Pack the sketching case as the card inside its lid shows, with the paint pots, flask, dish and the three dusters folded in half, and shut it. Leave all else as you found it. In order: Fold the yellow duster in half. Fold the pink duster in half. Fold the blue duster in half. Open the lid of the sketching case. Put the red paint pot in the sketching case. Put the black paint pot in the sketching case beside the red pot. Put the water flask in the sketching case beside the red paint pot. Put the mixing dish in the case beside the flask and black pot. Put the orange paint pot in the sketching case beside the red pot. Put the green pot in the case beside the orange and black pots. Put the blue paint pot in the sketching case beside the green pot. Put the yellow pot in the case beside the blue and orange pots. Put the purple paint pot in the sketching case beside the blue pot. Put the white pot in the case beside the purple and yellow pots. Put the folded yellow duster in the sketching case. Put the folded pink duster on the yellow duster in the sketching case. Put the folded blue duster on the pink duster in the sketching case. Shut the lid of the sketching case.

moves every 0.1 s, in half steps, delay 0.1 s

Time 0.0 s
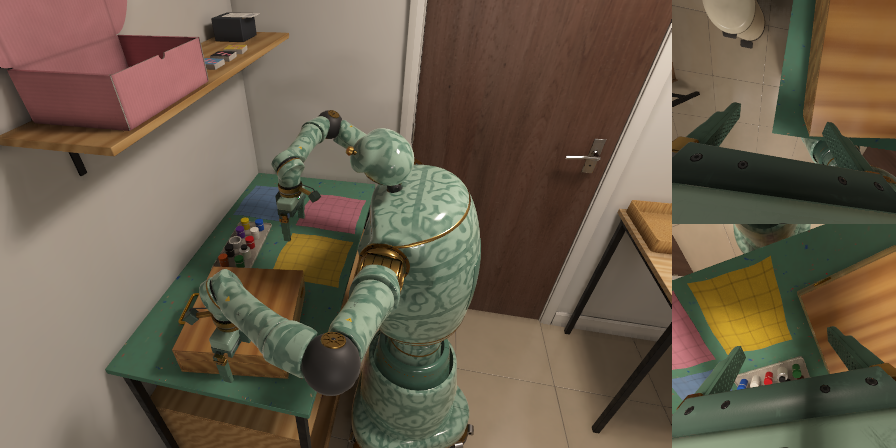C537 R466688487500600499473499404110e493632555 L442703381500600500528500596110e497639336

hold
B499496501
B496486502
B492473503
R504498506 L504494506 B489462504
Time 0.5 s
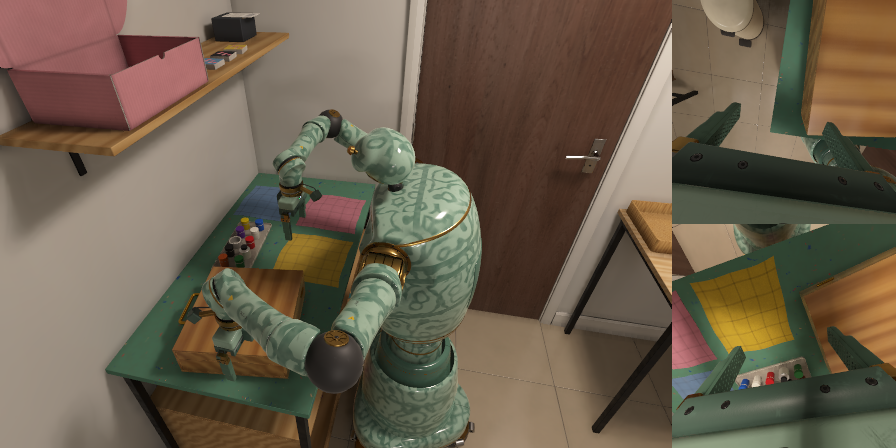C537 R467689489500600499473499404110e494632557 L444703384500600500528500596110e499639338

B488456506
L502498502 B488454506
B488457505
B490465505
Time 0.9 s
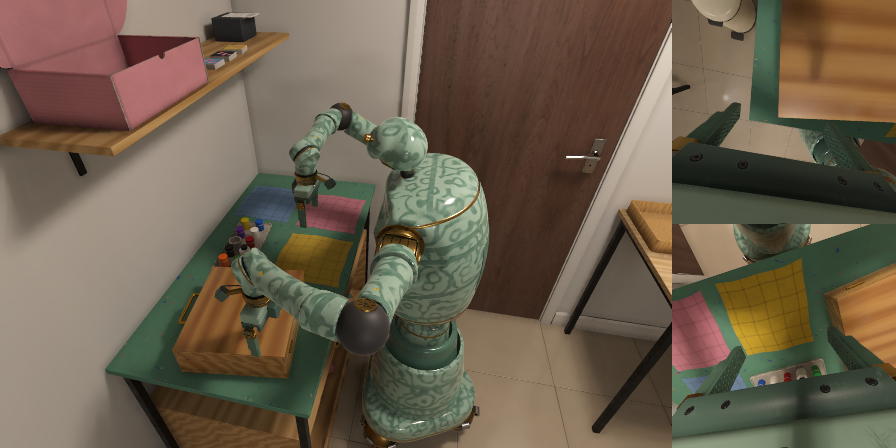C537 R477689505500600499474499403110e502632571 L456703399500600500526500596110e510639353

B493477503
B497488501
hold
hold
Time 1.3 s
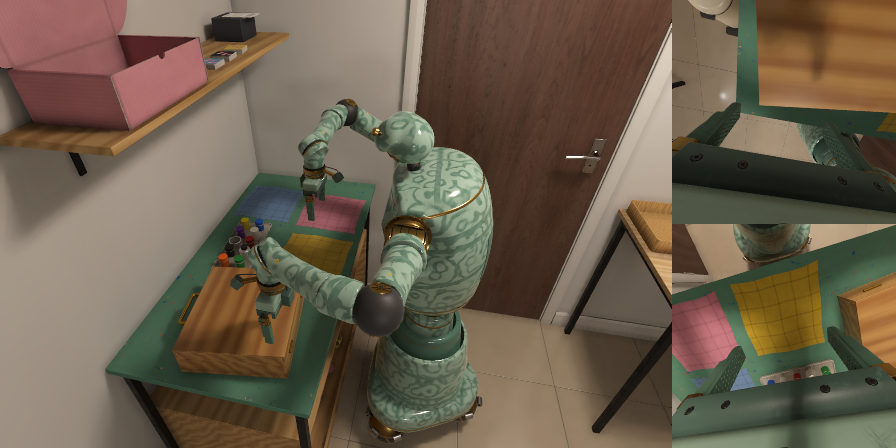C537 R482688512500600499475499403110e507632580 L461703406500600500526501597110e517639362

hold
R504498502
hold
hold
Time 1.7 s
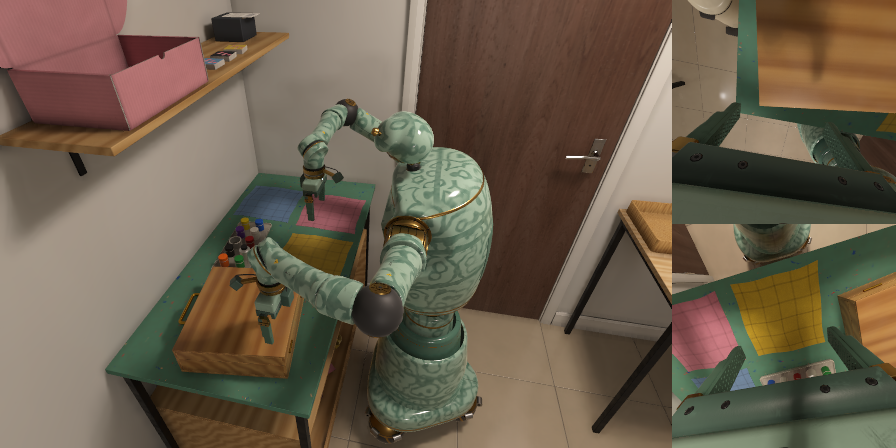C537 R482688512500600499475499403110e507632580 L461703406500600500526500597110e517639362

hold
hold
R511510507500500500496
R521522517500500500489
R530532524
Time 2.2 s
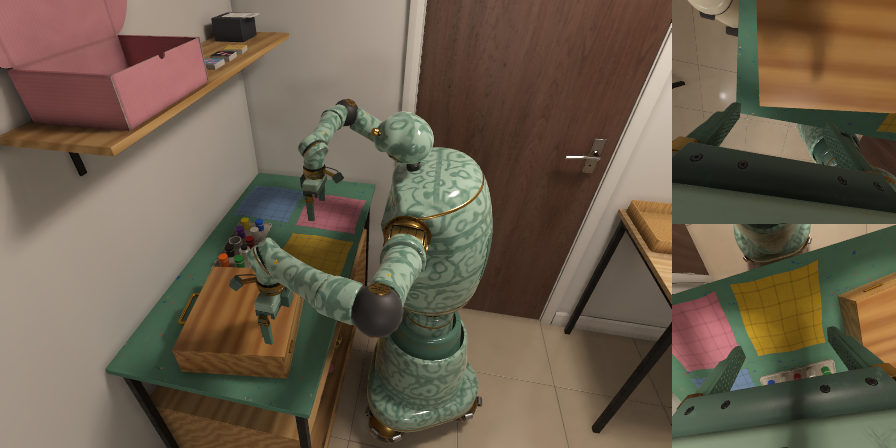C537 R482689513500600499475499403110e507633581 L461703406500600500526500597110e517639362

R536538530500500500481
R540542531
R542542531500500500493
R542542531
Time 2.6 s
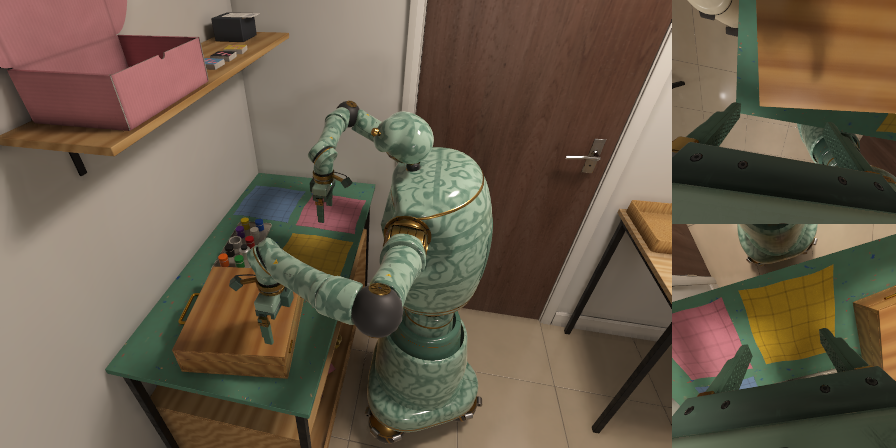C537 R489697519500600499475499403091e510637589 L461703406500600500526500597110e517639362

R540542531502498500492
R540544531
R540542531500500498493
R542542533500500498500
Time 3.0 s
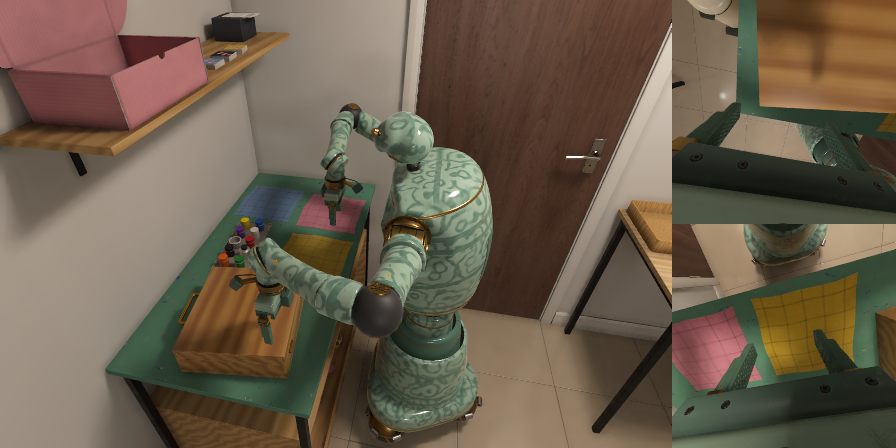C537 R498707525499600500476500403076e513642596 L461703406500600500526500597110e517639362

R540542531500500500497
R532532524
R521522517
R511510507
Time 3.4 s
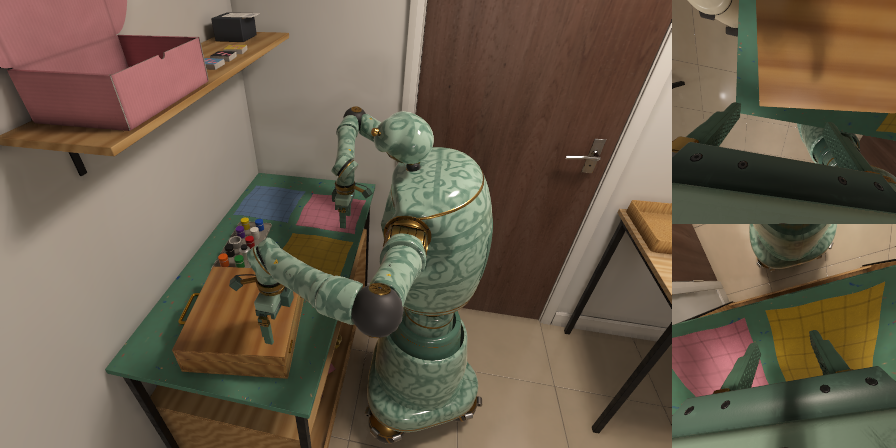C537 R506716532500600499476499403066e517648603 L461703406500600500526500597110e517639362

hold
hold
hold
hold
L502502502502498500500
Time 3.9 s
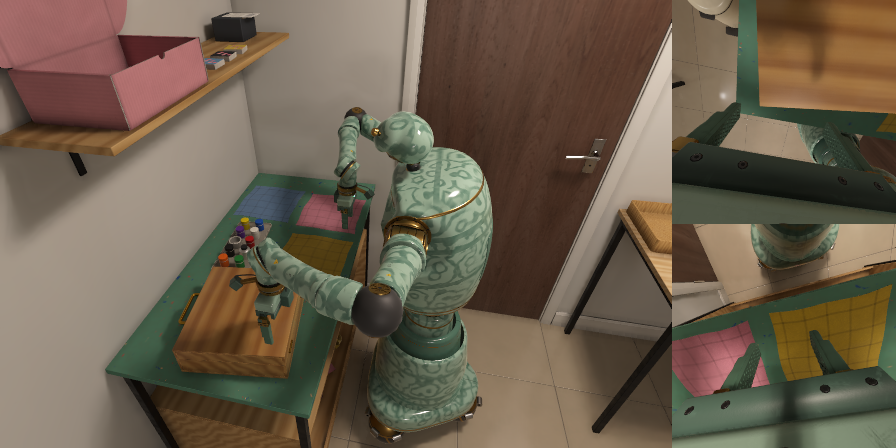C537 R507717533500600500476500403066e517648604 L461703406500600500526500597110e517639362

L504508504506494500500
L507512510510490499500e505528490
L509518515514486499500e505540488
L510522523516484497500e503548486
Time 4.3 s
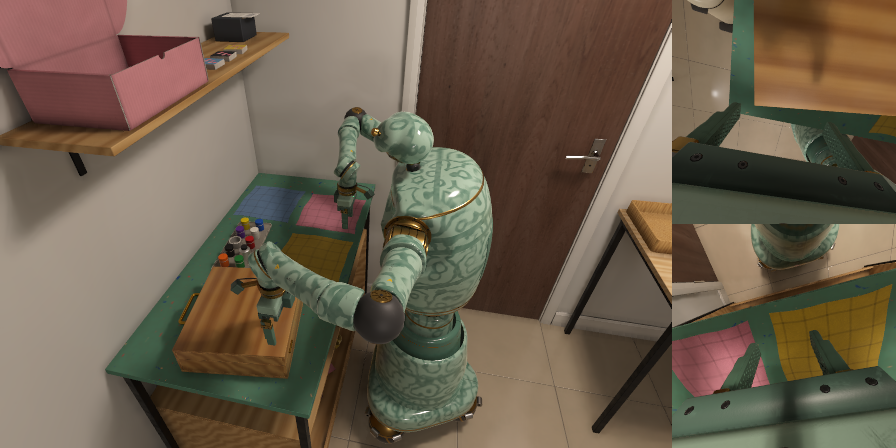C537 R507717533500600500476500403066e517648604 L461705408500600505520495598110e518642361

L511526535520484495500e497558488
L513530549524484492500e493566490
L513530565526484492500e484574497
L512524581525486490500
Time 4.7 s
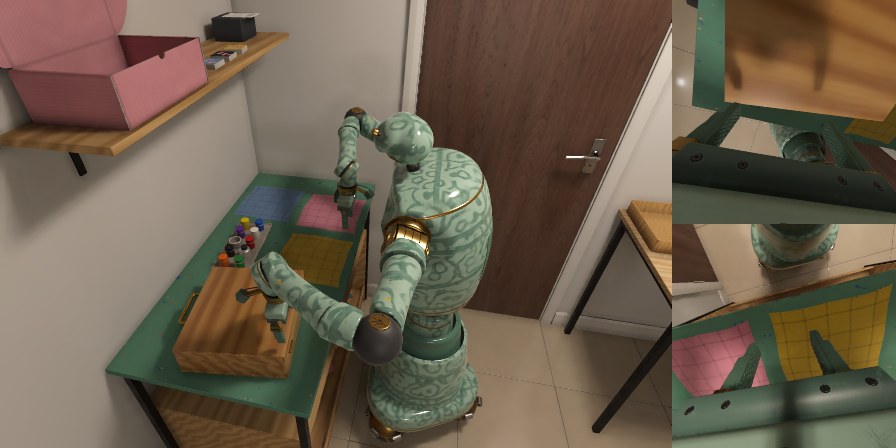C537 R507717533500600500476500403066e517649604 L464711417503598521507479597110e518654358

L513520595525490488500e459578515
L516514609523496488500e450572524
L521502623521500488500e436564537
L529494628519504489500e427552549
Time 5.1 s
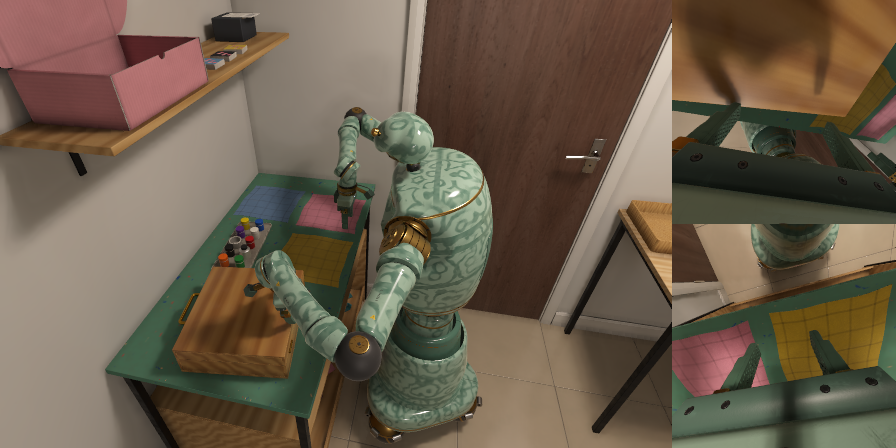C537 R507717533500600500476500403066e517648604 L467715439509592538499462592110e509672361

L537490632515510489500e420538558
L545484627509514491500e413522570
L550480615502516494500e413500576
L555480598494518498500e418480582
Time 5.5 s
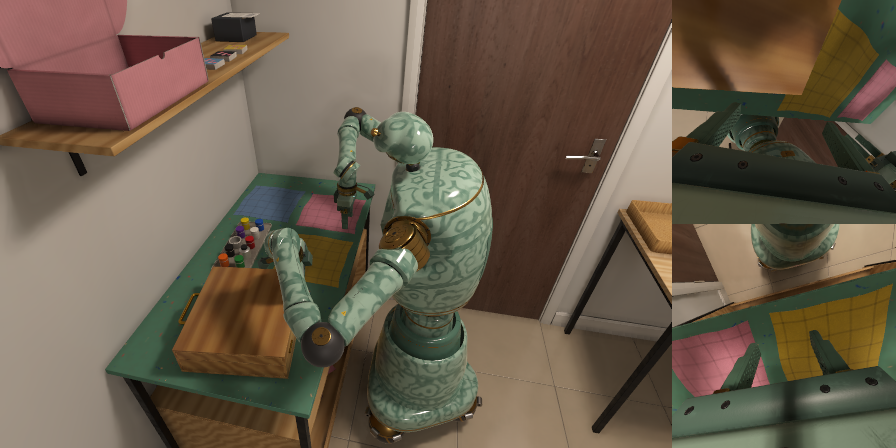C537 R507717533500600500476500403066e517649604 L475713466519588543503456590110e491680374

L560482584488518503500e424464586
L559488566484516505500e434450585
L554494548481512509500e446440582
L544500533477510514500e455434579
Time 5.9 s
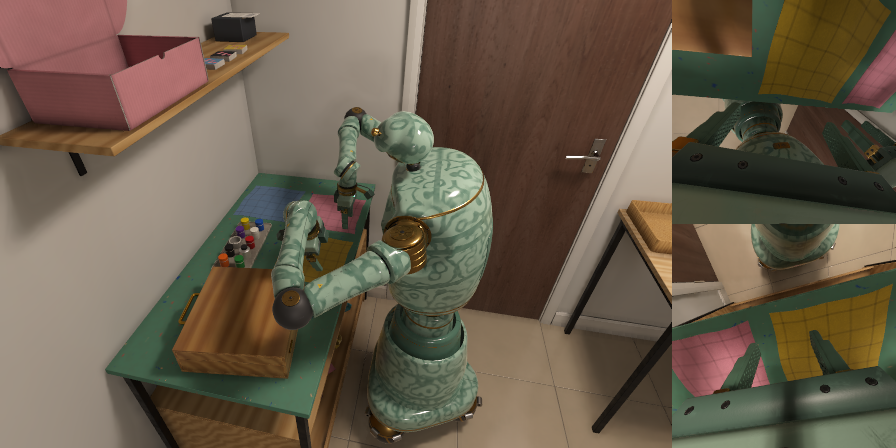C537 R507717533500600500476500403066e517648603 L487710483522593530515466593110e474673393

L537502519477508516500e467432574
L529506508477506516500e479434566
L518508499479504518500e490432559
L512506493481502517500e495442548
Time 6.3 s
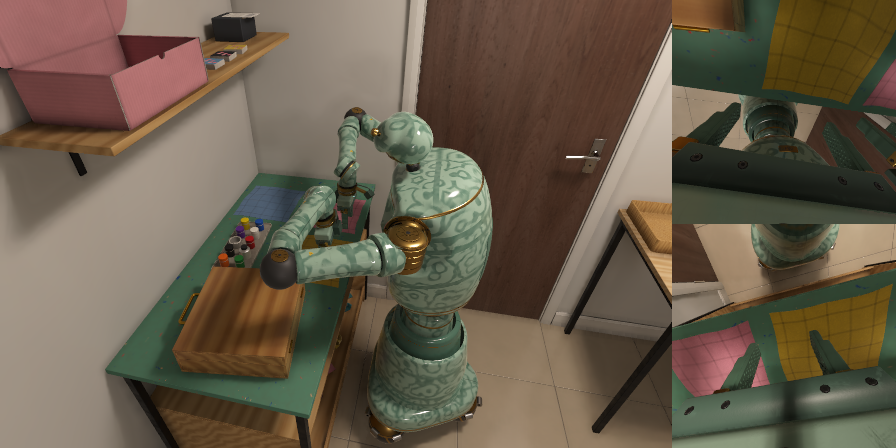C537 R507717533500600500476500403066e517649604 L494711487511599512523486596110e466658409

L505504492485500513500e501454540
L501504492487500511500e500466530
L500502494493500509500e501478518
L502502498496500504500
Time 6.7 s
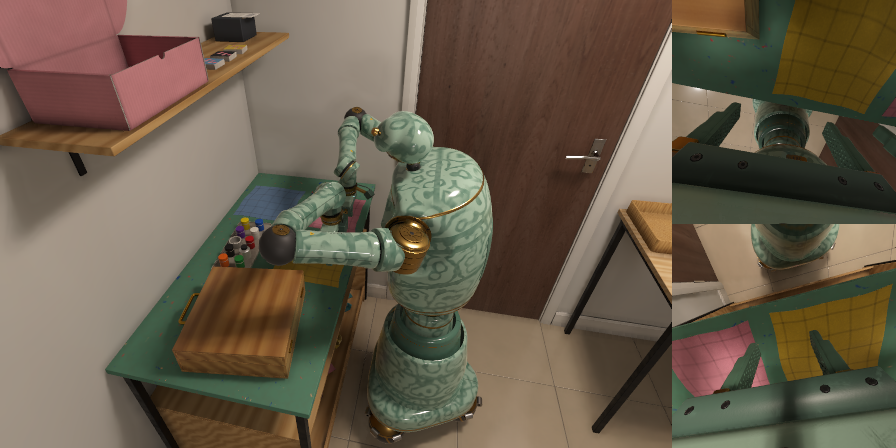C537 R507717533500600500476500403066e517648603 L495712485501600501524499597110e466648418

L502500500
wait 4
L502498500
hold
hold
R502510500500500500496 L502512500500500500492
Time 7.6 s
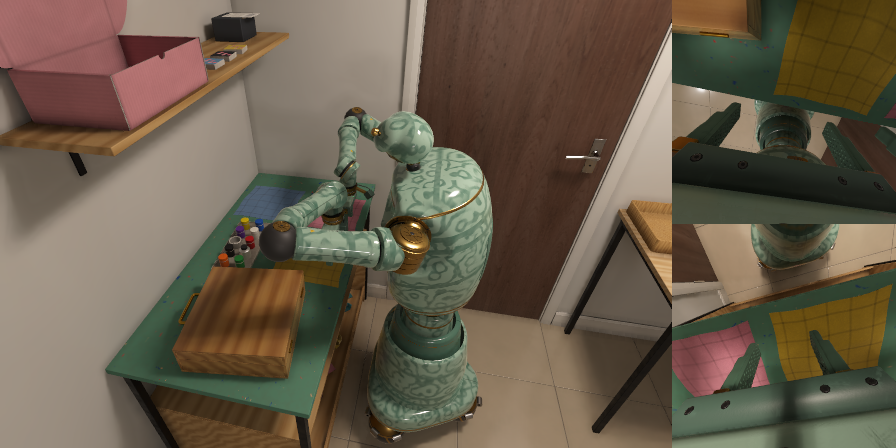C537 R507717533500600500476500403066e517648604 L495712485500600500524500597110e466646419

R502524500500500500491 L502528502500500500477
R502538500 L502544502
R502546502502500500494 L502554504500500500486
R504548500 L502558504
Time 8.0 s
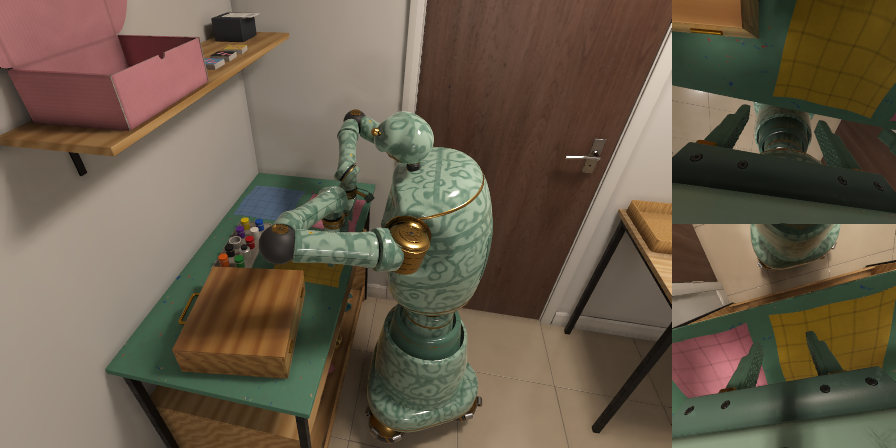C537 R507722533500600500476500403057e516651603 L495718485500600500524500597087e465650421

R504548500500498500494 L502556504500500500485
R504548500 L502556504
R504548502500500500494 L502558504500500500486
R504548500 L502558502
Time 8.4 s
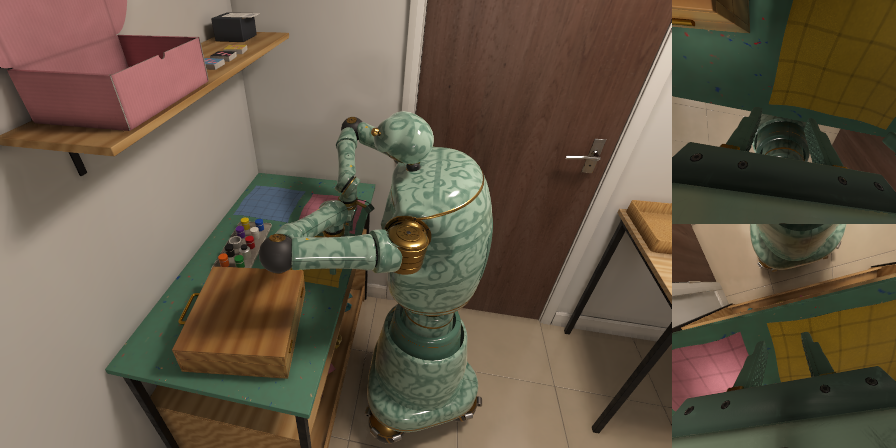C537 R508733533501600500476500403045e514658602 L495731486500600499524500597058e463660424

R504548500 L504556502502500502493
R504536500 L502544504e502544504
R502524500 L502530502500500500500
R502512500 L502514500
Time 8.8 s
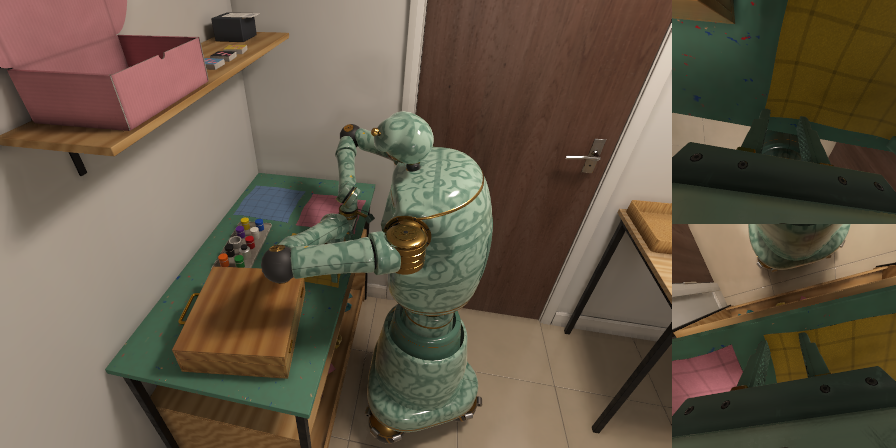C537 R509743533501600500476500403039e513664601 L495743487500600500524500597037e463670425

R502504500500500500497
hold
L500498500
hold
hold
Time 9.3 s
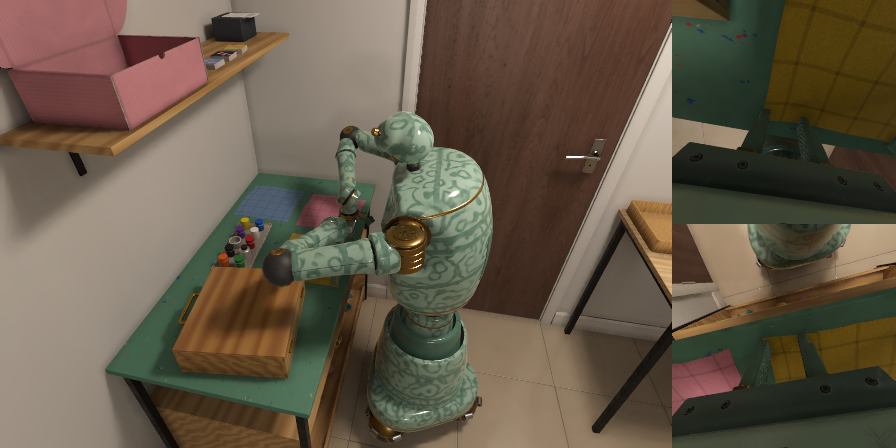C537 R509745533501600500476500403036e513665601 L496745487500600500524500597037e464672425

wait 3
L500500500
R500502500 L502502500
R500504500 L502504500
R502504500 L502504500
R502502500 L500504500
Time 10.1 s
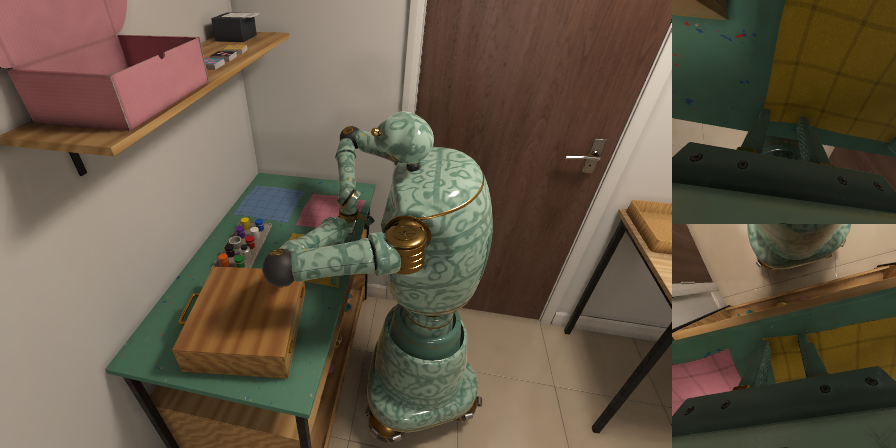C537 R508746533501600500476500403036e513666601 L496745487500600500524500597037e464672425

R502502500 L500504500
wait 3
R500500500
R500502500 L502502500
R500504500 L500504500
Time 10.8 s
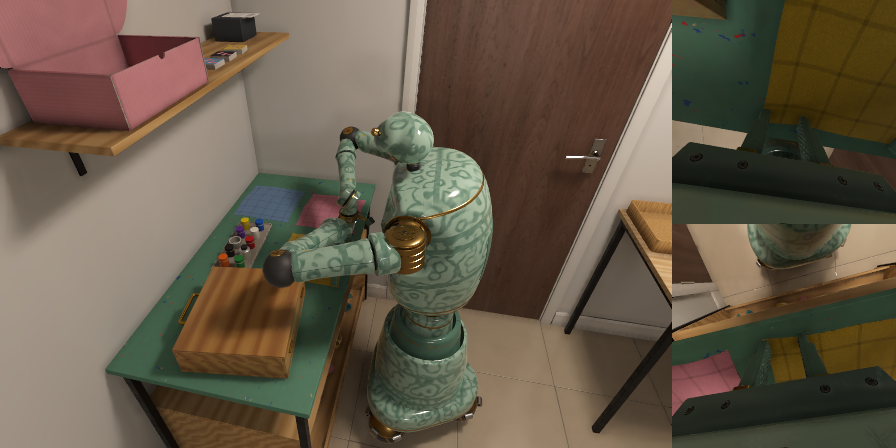C537 R509746533501600500476500403036e513666601 L496746487500600500524500597037e464673425

L500504500
L500504498
hold
L502504500
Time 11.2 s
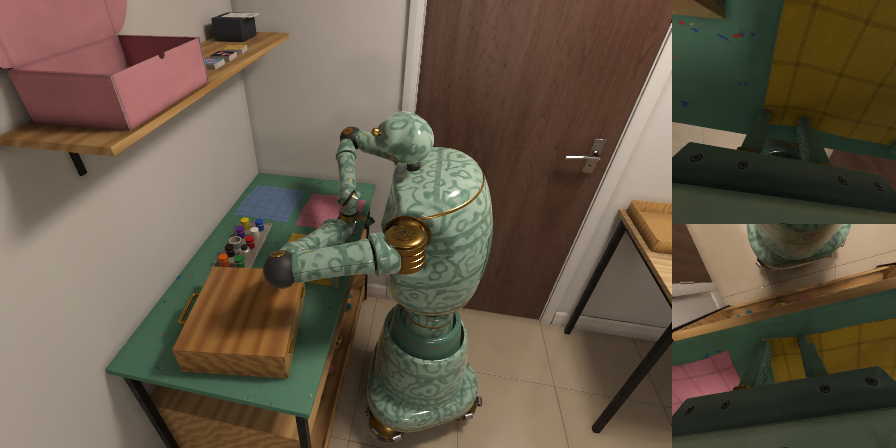C537 R509746533500600500476500403036e513666601 L495747487500600500524500597037e464673425

hold
hold
hold
R500504498502500500492 L502504500500500500490
R500504494 L502504504
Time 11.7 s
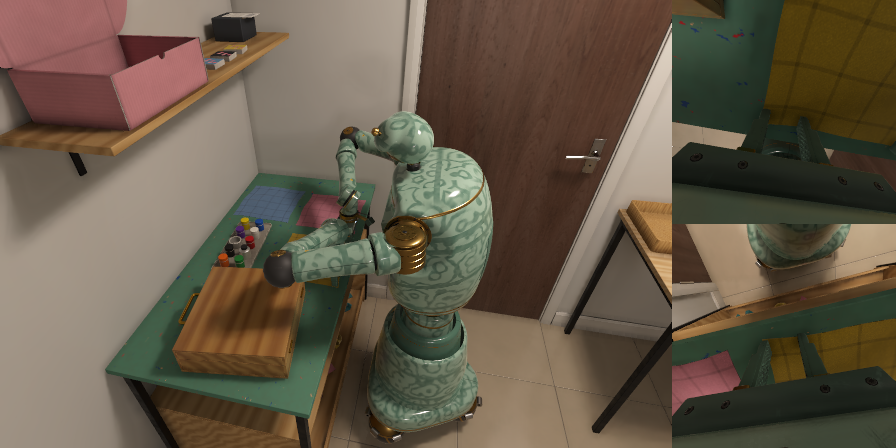C537 R509746533500600500476500403036e513666601 L496747487500600500524501597037e464673425

R497504492500500500490 L503502508502500498490
R497504492500500500490 L503502510502500498490
R497502490500500500490 L505504512500500500490
R499502490500500500492 L505504512500500500491
